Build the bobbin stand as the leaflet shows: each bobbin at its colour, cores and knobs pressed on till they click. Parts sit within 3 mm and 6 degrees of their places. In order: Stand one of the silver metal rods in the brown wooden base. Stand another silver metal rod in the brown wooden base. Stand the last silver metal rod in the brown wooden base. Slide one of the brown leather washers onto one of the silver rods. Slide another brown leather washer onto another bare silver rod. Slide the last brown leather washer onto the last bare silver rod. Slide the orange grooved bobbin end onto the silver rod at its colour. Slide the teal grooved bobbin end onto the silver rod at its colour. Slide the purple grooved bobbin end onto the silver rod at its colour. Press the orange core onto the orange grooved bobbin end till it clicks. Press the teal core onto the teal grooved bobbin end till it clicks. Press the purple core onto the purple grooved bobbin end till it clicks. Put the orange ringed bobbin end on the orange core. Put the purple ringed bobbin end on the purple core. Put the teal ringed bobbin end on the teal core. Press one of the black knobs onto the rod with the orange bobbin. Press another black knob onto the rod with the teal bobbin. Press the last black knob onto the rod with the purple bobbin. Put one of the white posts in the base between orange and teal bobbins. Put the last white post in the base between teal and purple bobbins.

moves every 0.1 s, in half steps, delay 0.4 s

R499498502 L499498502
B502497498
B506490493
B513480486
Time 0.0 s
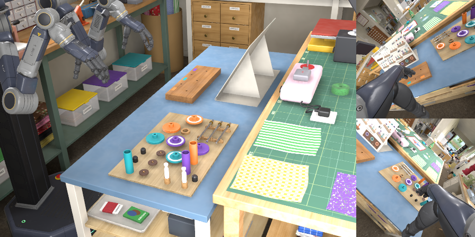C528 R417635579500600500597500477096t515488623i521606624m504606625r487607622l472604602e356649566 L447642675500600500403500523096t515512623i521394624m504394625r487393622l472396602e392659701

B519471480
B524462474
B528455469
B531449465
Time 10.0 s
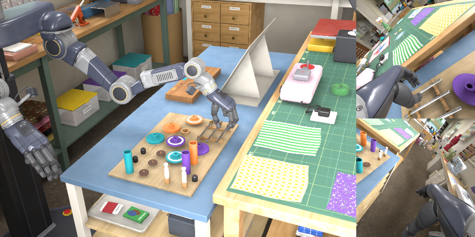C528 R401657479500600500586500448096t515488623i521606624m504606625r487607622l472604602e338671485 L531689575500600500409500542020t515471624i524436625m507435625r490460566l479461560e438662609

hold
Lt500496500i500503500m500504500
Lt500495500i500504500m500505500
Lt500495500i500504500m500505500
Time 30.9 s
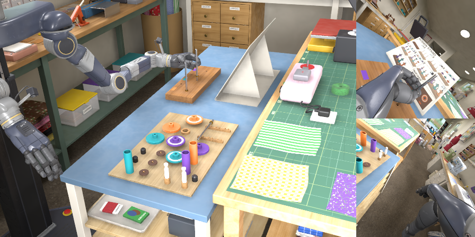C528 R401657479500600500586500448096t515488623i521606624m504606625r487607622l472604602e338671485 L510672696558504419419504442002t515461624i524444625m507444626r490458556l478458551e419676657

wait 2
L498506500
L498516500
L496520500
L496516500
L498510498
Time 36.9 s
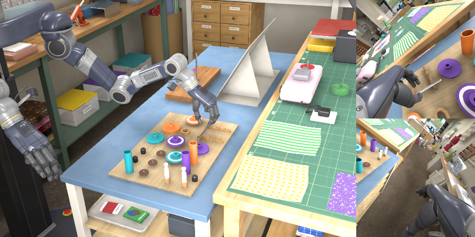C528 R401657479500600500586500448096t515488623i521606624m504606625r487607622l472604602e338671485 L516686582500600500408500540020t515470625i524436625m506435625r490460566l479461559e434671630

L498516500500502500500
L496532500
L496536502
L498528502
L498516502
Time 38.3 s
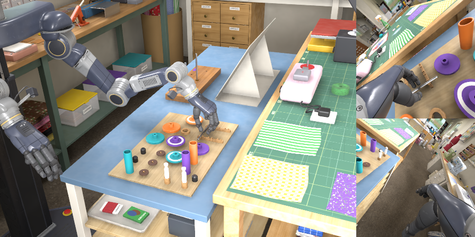C528 R401657479500600500586500448096t515488623i521606624m504606625r487607622l472604602e338671485 L515694582500600500409500541011t515466625i524440625m506440625r490460566l479461559e431674630

Lt500493497i499503499m500503498
Lt501486494i498506497m499506496r500500497l500500497
Lt502482493i498508497m499508496l501500497
Lr500500497
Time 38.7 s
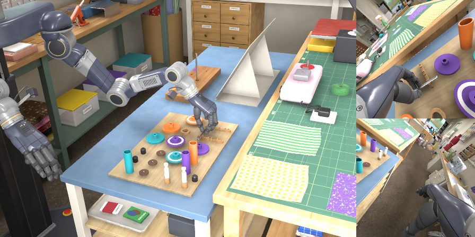C528 R401657479500600500586500448096t515488623i521606624m504606625r487607622l472604602e338671485 L515693582500600500409500541005t515463625i525443626m507443626r490460566l479461559e431674630

Li498508497r500500497l501499498
Ll501500498
Lr500500497l500500498
L498496502r500500497l500500498e504496506
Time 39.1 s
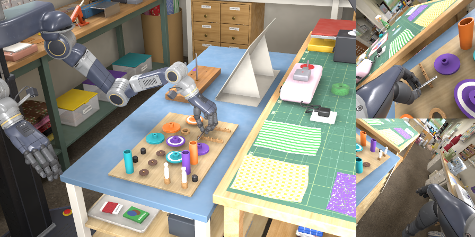C528 R401657479500600500586500448096t515488623i521606624m504606625r487607622l472604602e338671485 L515694582500600500409500541003t515461624i524444625m506444625r490460563l479461557e431674630

L498486502
L498474502r500499498l500499498
L498464500
L498458500
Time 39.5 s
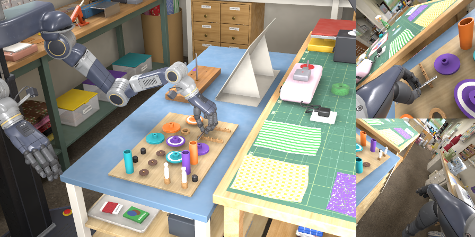C528 R401657479500600500586500448096t515488623i521606624m504606625r487607622l472604602e338671485 L515694582500600500409500541003t515461624i523444625m506444625r490460560l479460554e431674631

L500458500r499499499l500499499
L498466502
L498480502
Lr500499499
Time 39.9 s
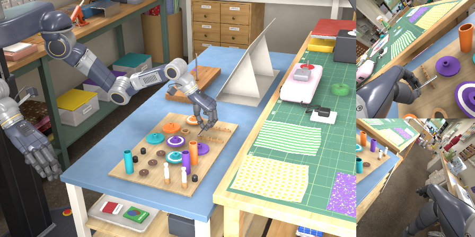C528 R401657479500600500586500448096t515488623i521606624m504606625r487607622l472604602e338671485 L515687582500600500409500541003t515461624i523444625m506444625r491459558l479459552e434671631

hold
hold
L498474502
L496450508
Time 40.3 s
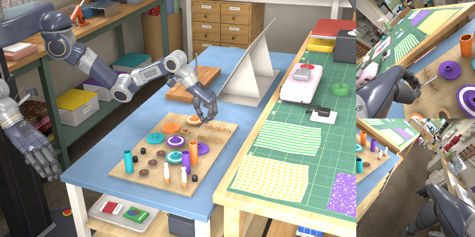C528 R401657479500600500586500448096t515488623i521606624m504606625r487607622l472604602e338671485 L515682582500600500409500541003t515461624i523444625m506444625r490458557l478458551e435669630

L486430527494494502500
L475428553488488505500
L465442576484484507500
L459464592480480507500
L456478600478478507500e471524542
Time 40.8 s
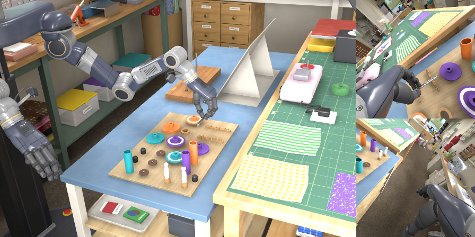C528 R401657479500600500586500448096t515488623i521606624m504606625r487607622l472604602e338671485 L515675583500600499408500540003t515461624i523444625m506444625r490458556l478458551e438667631

L454484603477478509500t501485494r500499499
L454486603476478507500
L454486601476478505500
L452486601476480505500
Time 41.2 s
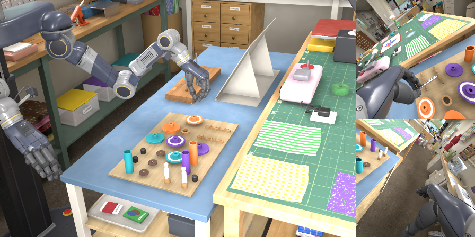C528 R401657479500600500586500448096t515488623i521606624m504606625r487607622l472604602e338671485 L506664602497599483403501526003t515461624i523444625m506444625r490458556l478458551e434670639

L452486603476480505500
L456488604476478503500
L460488604476476501500
L464488602474476500500
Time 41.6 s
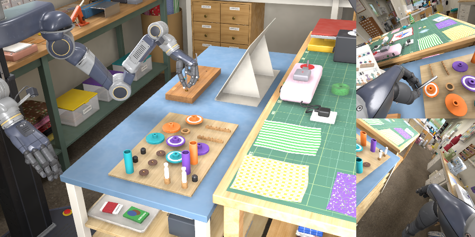C528 R401657479500600500586500448096t515488623i521606624m504606625r487607622l472604602e338671485 L496661624498594465400501509003t515461624i523444625m506444625r490457556l478458551e426675645

L468490602472476498500
L476494599474476496500
L482496595474476494500
L491498592474474494500
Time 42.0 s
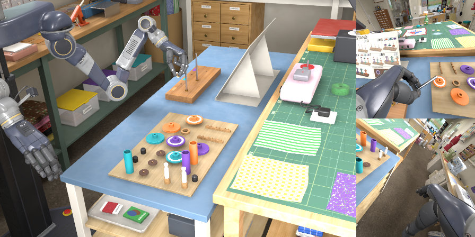C528 R401657479500600500586500448096t515488623i521606624m504606625r487607622l472604602e338671485 L488658646505585448400500491003t515461624i523444625m506444625r490457556l478458551e421678650

L497500588474474492500e487498519
L505500582475476490500e489498517
L509504579475476490500
L518506575477474489500
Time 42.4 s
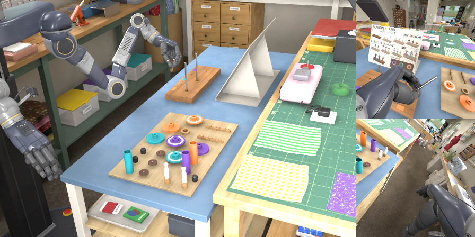C528 R401657479500600500586500448096t515488623i521606624m504606625r487607622l472604602e338671485 L485657664517574435403501475003t514461624i523444625m506444625r490457556l478458551e418678655

L526508574477474487500
L534508568477474487500
L540510564479474485500
L547514561479474485500
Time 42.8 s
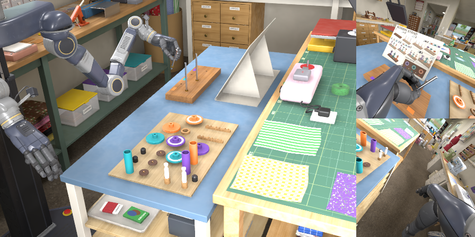C528 R401657479500600500586500448096t515488623i521606624m504606625r487607622l472604602e338671485 L488657684537556426411500455003t514461624i523444625m506444625r490457556l478458551e416677658

L551516557479474483500
L553514555481474481500
L555514555481474481500
L555514555481474481500
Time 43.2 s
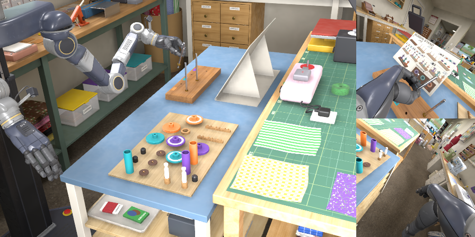C528 R401657479500600500586500448096t515488623i521606624m504606625r487607622l472604602e338671485 L498659698556538427420500439003t514461624i523444625m506444625r490457556l478458551e418676658

L555516553483474479500
L553516553485474479500
L549520549487476481500
L534528532491484485500
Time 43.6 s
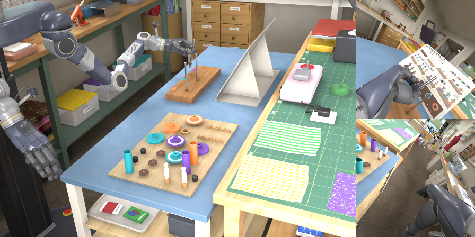C528 R401657479500600500586500448096t515488623i521606624m504606625r487607622l472604602e338671485 L509662710571521433431500427003t514461624i523444625m506444625r490457556l478458551e422673658

L517532515494490492500
L506520504t502485495m499509496
hold
L498498498
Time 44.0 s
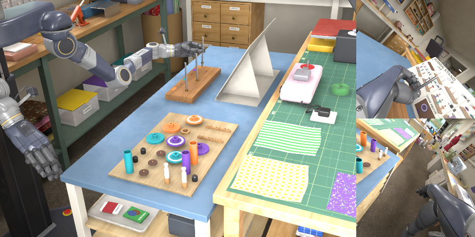C528 R401657479500600500586500448096t515488623i521606624m504606625r487607622l472604602e338671485 L520666721583502445445501417003t514461624i523444625m506444625r490457556l478458551e426668660

hold
hold
hold
hold
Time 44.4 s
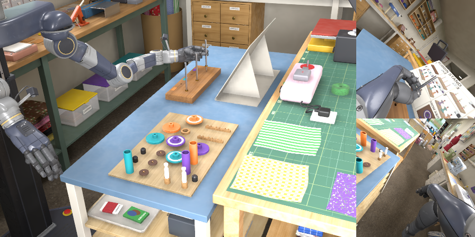C528 R401657479500600500586500448096t515488623i521606624m504606625r487607622l472604602e338671485 L522670723585500447447500415003t514462624i523444625m505444625r490457556l478458551e426668660

hold
hold
L498500498
L498504498502500500500
L498506498
L496506500
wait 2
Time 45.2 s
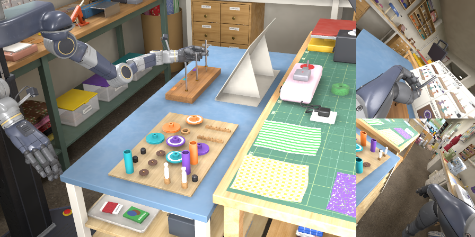C528 R401657479500600500586500448096t515488623i521606624m504606625r487607622l472604602e338671485 L522670722585500447447501415003t514462624i523444625m505444625r490457556l478458551e426668660

hold
hold
hold
L498496498
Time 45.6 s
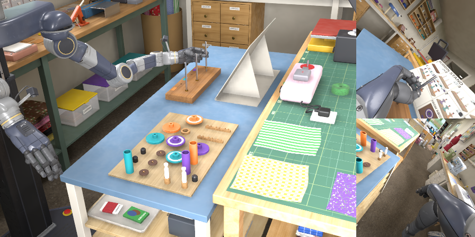C528 R401657479500600500586500448096t515488623i521606624m504606625r487607622l472604602e338671485 L522672722585500447447501415003t514462624i523444625m505444625r490457556l478458551e426668660

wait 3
L496506500
L496514500
L496518500
L498516500
L498510500
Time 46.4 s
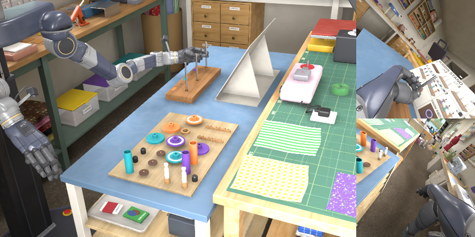C528 R401657479500600500586500448096t515488623i521606624m504606625r487607622l472604602e338671485 L522672722585501447447501415003t514462624i523444625m505444625r490457556l478458551e426668660

hold
hold
Lt501489496i499506497m500506497
Lt500496499i500502499m500502499
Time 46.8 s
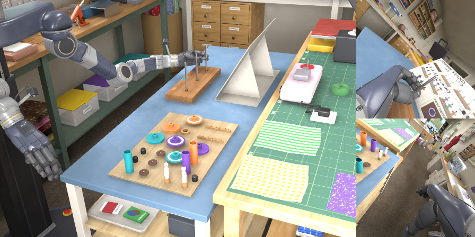C528 R401657479500600500586500448096t515488623i521606624m504606625r487607622l472604602e338671485 L522676722585500447447501415003t514462624i523444625m505444625r490457556l478458551e426668661

Lt500501500i500499500m500499500
Lt500502500i500498500m500498500
Lt500503500i500497500m500497500
Lt500504500i500496500m500496500
Lt501506500i500494500m500494500r500502504l500501502
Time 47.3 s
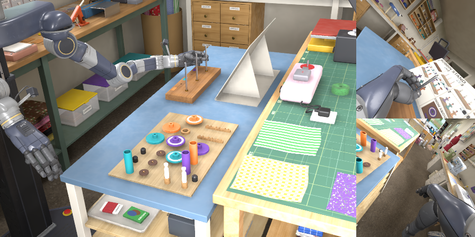C528 R401657479500600500586500448096t515488623i521606624m504606625r487607622l472604602e338671485 L522676722585500447447501415005t514463624i523443625m505443625r490457556l478458551e426668661

Lr500501504l500502505
Lm501497500r500502507l500501504
hold
Lr500500504l500500502
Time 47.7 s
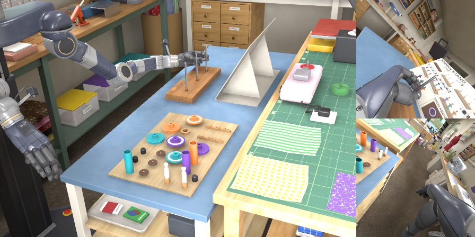C528 R401657479500600500586500448096t515488623i521606624m504606625r487607622l472604602e338671485 L522676722585500447447501415012t514467624i523440625m505440625r490457556l478458551e426668661

Lr500500502
L494496500r500500502
L481488509r500500502l501500502
L467482518
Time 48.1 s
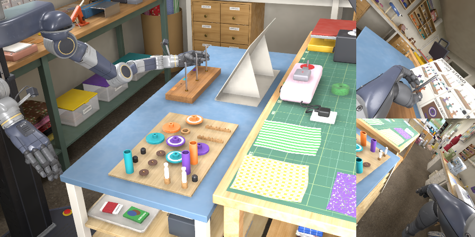C528 R401657479500600500586500448096t515488623i521606624m504606625r487607622l472604602e338671485 L522676722585500447447501415019t515470624i523436625m506436625r490460563l478460556e426668661

L461480522r500500501
L465482520l500501501
L477488511
L492496504
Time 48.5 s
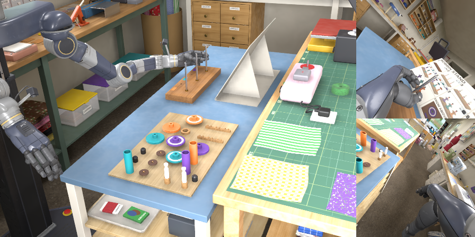C528 R401657479500600500586500448096t515488623i521606624m504606625r487607622l472604602e338671485 L519675724585501447447501415020t515470624i523436625m506436625r490459566l479460559e425669661

hold
hold
hold
Lt500505501i500494502m500503498
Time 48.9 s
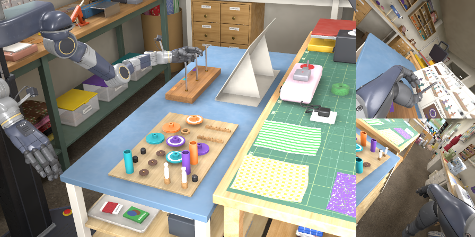C528 R401657479500600500586500448096t515488623i521606624m504606625r487607622l472604602e338671485 L514673727585501447447501415020t515470624i523436625m506436625r490460566l478461559e423669662

Lt499517502i498480503m499515486
Lt500530501i496468501m499521468
Lt501533498i496470498m500514460
Lt500526497i494479496m501505466
Lt500514497m501500483
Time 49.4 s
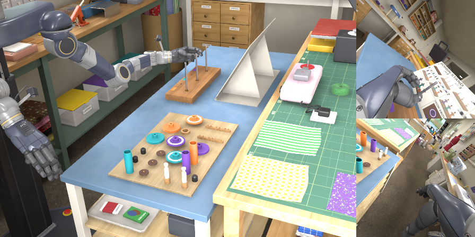C528 R401657479500600500586500448096t515488623i521606624m504606625r487607622l472604602e338671485 L514672727585500447447501415027t515476626i523428627m506442621r490460566l478461559e423669663

Lm500500493
hold
L494496496t500492501i499504501
L485492481502502502500t500483501i499511501
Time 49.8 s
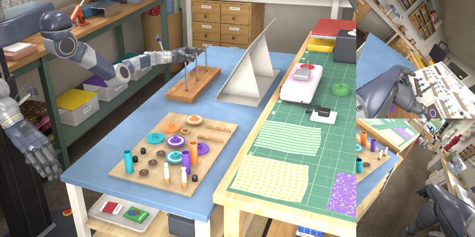C528 R401657479500600500586500448096t515488623i521606624m504606625r487607622l472604602e338671485 L514673727585500447447501415068t515509624i517397625m506456578r490460566l478461559e423669663

L472490460506504508500i499512501
L458490435507506512500t500488500i500512500
L445492417509508515500t500486500i500512500
L439494408511510517500t500492500i500512500
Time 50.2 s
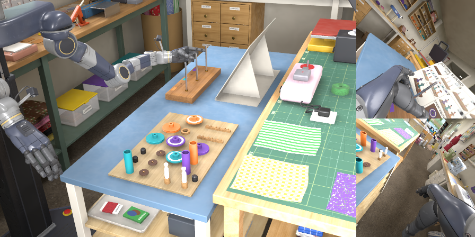C528 R401657479500600500586500448096t515488623i521606624m504606625r487607622l472604602e338671485 L513672726585501447447501415060t515503624i515401625m506456575r490460566l478461559e423671661

L439494408513512517500t500494500i500511500
L439496408513512517500t500497500i500505500
L439496408513510515500i500504500
L439496406513510515500t500497500
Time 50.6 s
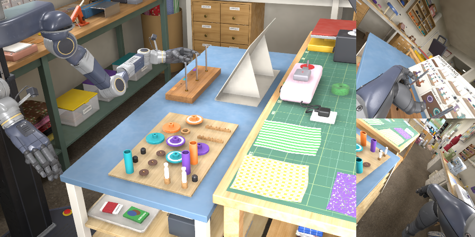C528 R401657479500600500586500448096t515488623i521606624m504606625r487607622l472604602e338671485 L504671712582513444444500417038t515488624i515415625m506456575r490460566l478461559e414682648

L441496404513512517500t500499500i500504500m500500499
L445498405513512517500t501493499i501509499m500500498r500500498l501500499
L450500403513512515500t500498500i500503500m501500500r500500499l501500500
L456500399513512515500t500500501i500498500m500500501r499500500
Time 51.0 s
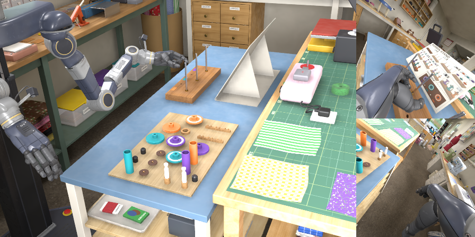C528 R401657479500600500586500448096t515488623i521606624m504606625r487607622l472604602e338671485 L489671689574531441437501422029t515484624i515423625m506456575r490460566l478461559e402690637

L460502397515510517500t500502500r500500501l500500501
L466504396515510515500t500501500
L470504394515512515500
L476506392515510515500
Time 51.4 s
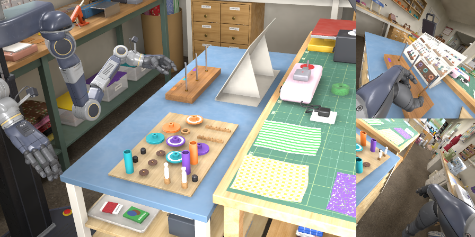C528 R401657479500600500586500448096t515488623i521606624m504606625r487607622l472604602e338671485 L479672670566544439432501426023t515480624i515428625m506457574r490460565l479461559e387693628

L480508393513510515500
L486508393513510513500
L490508391515510513500
L494510391515510513500
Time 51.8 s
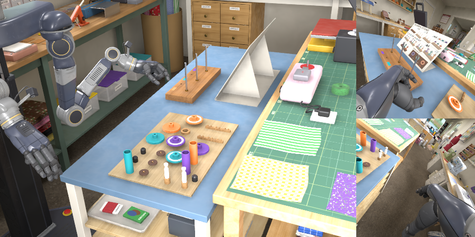C528 R401657479500600500586500448096t515488623i521606624m504606625r487607622l472604602e338671485 L472673647556558441427501431026t515482624i515425625m506456574r490460566l479461560e373693624

L498510392515508513500
L504512392515508511500
L506512392515508511500
L508512392515508511500
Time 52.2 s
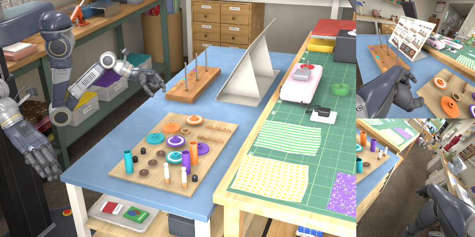C528 R401657479500600500586500448096t515488623i521606624m504606625r487607622l472604602e338671485 L469676620544571445422500437026t515482624i515425625m506456574r490460566l479461560e367693627

L510514392515508511500
L512514393515510511500
L512512393515510511500e592488467
L510512390515508511500
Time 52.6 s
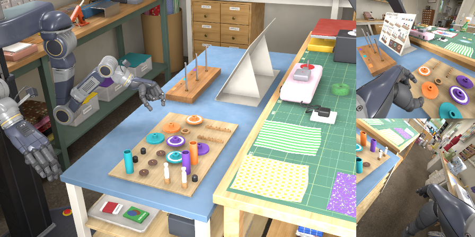C528 R401657479500600500586500448096t515488623i521606624m504606625r487607622l472604602e338671485 L470679596535581452418501442026t515482624i515425625m506456574r490460566l479461560e380694629

L510514392515508511500
L510514394514508509500
L510512402514508509500
L506512424510506507500
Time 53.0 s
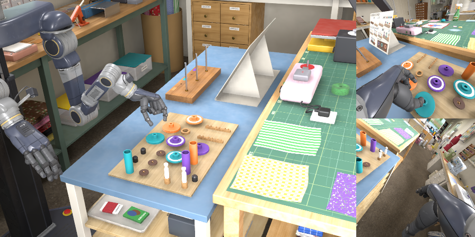C528 R401657479500600500586500448096t515488623i521606624m504606625r487607622l472604602e338671485 L473683572525588461415500447026t515482624i515425625m506456574r490460566l479461560e399691621

L503512450506504504500
L499506478
L498500496500502500500
hold
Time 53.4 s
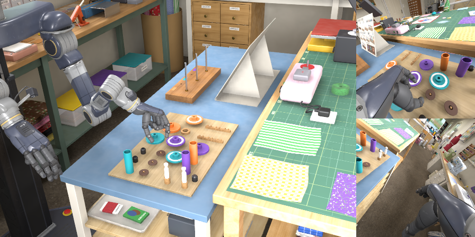C528 R401657479500600500586500448096t515488623i521606624m504606625r487607622l472604602e338671485 L475685553518593468413500451026t515482624i515425625m506456574r490460566l479461560e411685610

hold
L500500502
hold
L500508504
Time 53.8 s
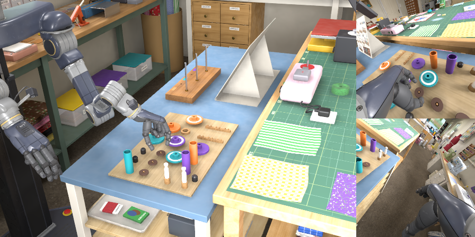C528 R400657479500600500586500448096t515488623i521606624m504606625r487607622l472604602e338671485 L475687548516594470412500453026t515482624i515425625m506456574r490460566l479461560e412684608

L502524504
L502534504
L500534502
L500524502
hold
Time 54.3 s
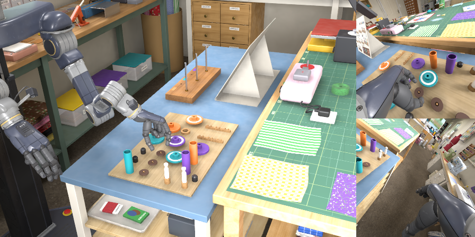C528 R401657479500600501586500448096t515488623i521606624m504606625r487607622l472604602e338671485 L475689548516594470412500453026t515482624i515425625m506456574r490460566l479461560e411685609

hold
hold
Lt500495500i500505500
hold
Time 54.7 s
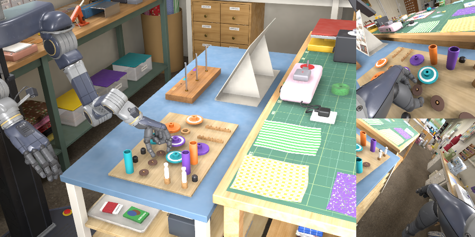C528 R401657479500600500586500448096t515488623i521606624m504606625r487607622l472604602e338671485 L475695548516594470412500453026t515482624i515425625m506456574r490460566l479461560e409686611

Lt500495500
Lt499496500i499505500
Lt499496500
Lt500496500i500505500
Lt500498500
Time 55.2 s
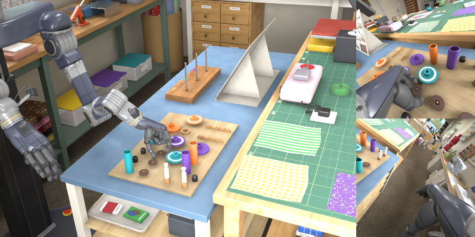C528 R401657479500600501586500448096t515488623i521606624m504606625r487607622l472604602e338671485 L475695548516594470412500453021t516478624i516429625m506457574r490460566l479461560e409686611

Lt500496499i501505499m500500499r500500499l500500499
Lt500492498i501509498m500500497r500500497l500500498
Lt500488497i501512497l501500497
L498500502t500492498i500507498m500500497r500500497
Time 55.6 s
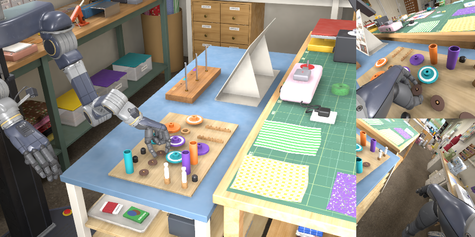C528 R401657479500600501586500448096t515488623i521606624m504606625r487607622l472604602e338671485 L475695548516594470412500453017t515476625i515432626m506457574r490460566l479461560e409686611

Lt500496499i500504499m500500497r500500497l501499497
Li501504499m500500497r500500497
Lm500500497
L500494502r500499498l500499499
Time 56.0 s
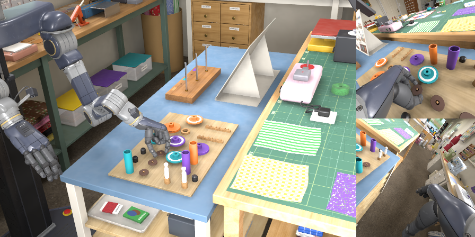C528 R401657479500600501586500448096t515488623i521606624m504606625r487607622l472604602e338671485 L475695548516594470412500453015t515475624i515433625m506456572r490460563l479461557e409686611

L500482502
L500468502
L498460500
L498460500
